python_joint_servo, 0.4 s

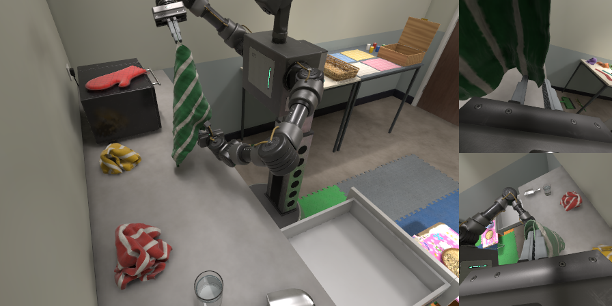R joints 131 17 -90 79 -48 48 110, 510 50 1458, 0 74 -67, 99 -11 -13, 2. L joints 78 43 -117 116 11 15 -117, 434 27 1040, 0 -98 -18, -100 0 0, 30. Torso joints 807. Camera 766 1016 1739, -33 -70 -63, -90 43 0
right.servo_j([2.286, 0.294, -1.572, 1.373, -0.841, 0.831, 1.915])
right.gripper.move(0.002)
left.servo_j([1.359, 0.752, -2.039, 2.016, 0.187, 0.265, -2.039])
left.gripper.move(0.030)
torso.move(0.807)

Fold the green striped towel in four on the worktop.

right.servo_j([2.286, 0.294, -1.571, 1.373, -0.841, 0.830, 1.916])
right.gripper.move(0.000)
left.servo_j([1.359, 0.752, -2.039, 2.015, 0.187, 0.265, -2.039])
left.gripper.move(0.000)
